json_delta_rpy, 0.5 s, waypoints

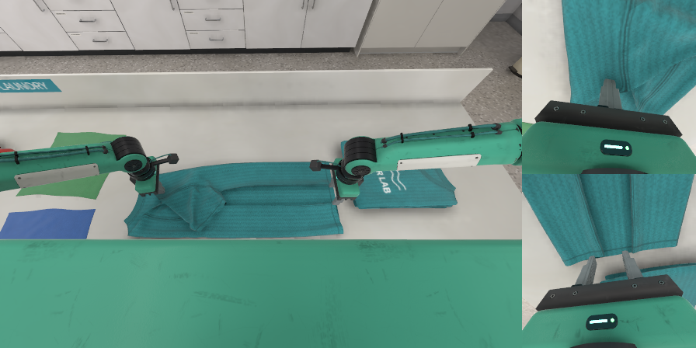R 410 -233 862, 1 -1 -100, 100 0 1, 50. L 439 339 825, 0 1 -100, -98 -19 0, 0. Base. Head 0 60. Camera 121 0 1491, 50 0 -87, 0 -100 0

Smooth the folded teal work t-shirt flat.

{"left": {"position": {"x": -0.3, "y": -0.1, "z": -2.2}}, "base": {"forward": 0.2, "left": 0.0, "turn_left": 0.0}, "head": {"pan": 0.0, "tilt": -0.1}}
